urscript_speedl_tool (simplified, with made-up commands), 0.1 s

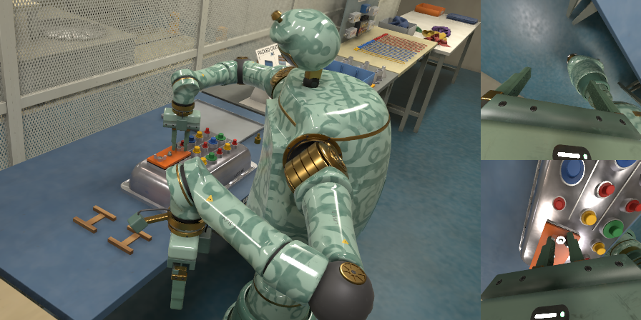R -89 713 1330, 1 100 0, 100 -1 9, 25. L -19 628 659, 0 100 0, -1 0 100, 110. Base. Camera 839, 7 48 87, 99 -15 0

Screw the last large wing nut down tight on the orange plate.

right: speedl(in_tool([0.000, 0.000, 0.000, -0.01, 0.00, 0.03]), a=5)
right: rq_move(163)
left: speedl(in_tool([0.000, 0.000, 0.000, 0.00, 0.00, 0.00]), a=5)
left: rq_move(0)
set_base([0.000, 0.000, 0.00])
